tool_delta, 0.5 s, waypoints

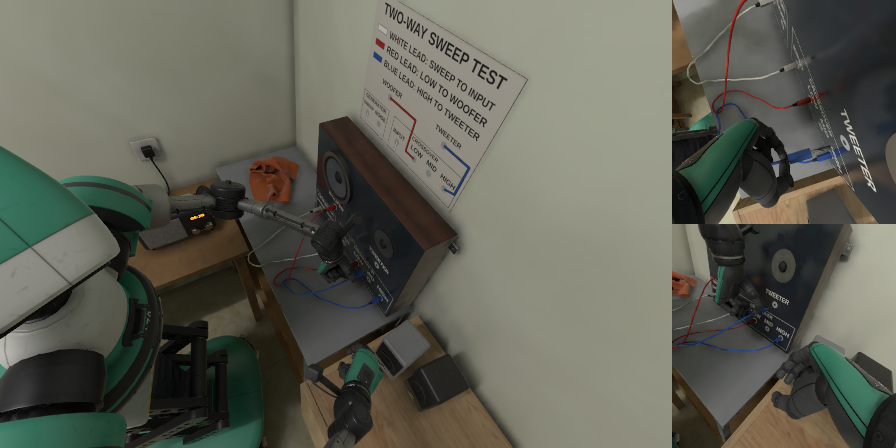R 93 789 194, -21 92 32, 66 -11 74, 19, tips 15 30 124, 21 64 125, 4 64 125, -12 65 122, -28 67 109. L 108 799 409, 59 70 -40, 43 -70 -57, 0, tips 17 -36 107, 19 -53 108, 7 -45 64, -10 -43 56, -22 -41 51. Base. Camera 948, 7 79 61, 100 -8 0

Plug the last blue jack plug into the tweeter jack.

Rt500499500i500500500m500499500r500501500l500500500 L510502504501503499501t502494497i501505497m500500500r500500500l501501500 B500500500
